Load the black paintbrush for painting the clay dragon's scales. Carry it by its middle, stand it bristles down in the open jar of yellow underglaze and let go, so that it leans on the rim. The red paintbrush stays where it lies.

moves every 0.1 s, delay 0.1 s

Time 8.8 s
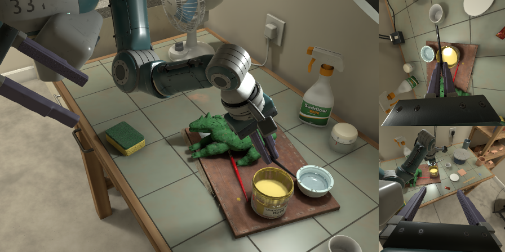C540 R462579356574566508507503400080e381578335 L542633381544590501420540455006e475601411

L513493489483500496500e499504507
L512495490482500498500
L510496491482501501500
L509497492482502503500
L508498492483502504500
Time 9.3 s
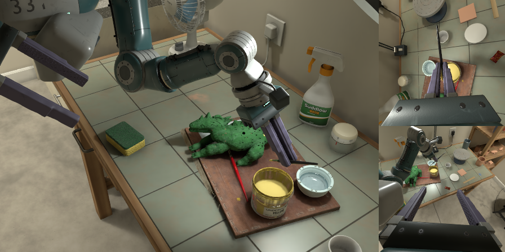C540 R462579356574566508507503400080e381578335 L548630375546584472421525445006e475603414

L506500493485501505500
L504500494486501506500
L502500496489502506500
L501500497493501505500
hold
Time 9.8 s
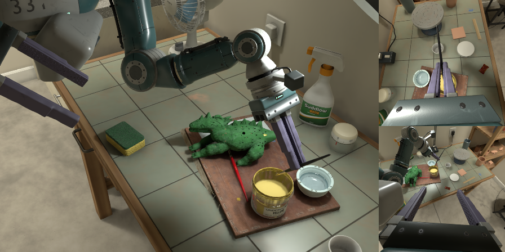C540 R462579356574566508507503400080e381578335 L551630372537578450418502443006e479603415

L500501499499500501500
hold
hold
L499506503
L497514505
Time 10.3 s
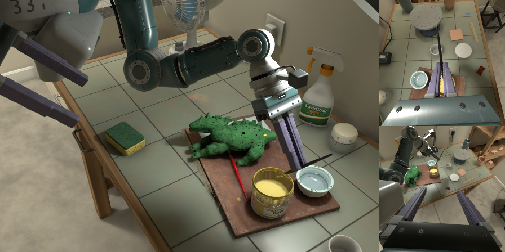C540 R462579356574566508507503400080e381578335 L551630372536578448418500443006e479603416

L495523507
L494529508
L495530508
L495529507
L496525506
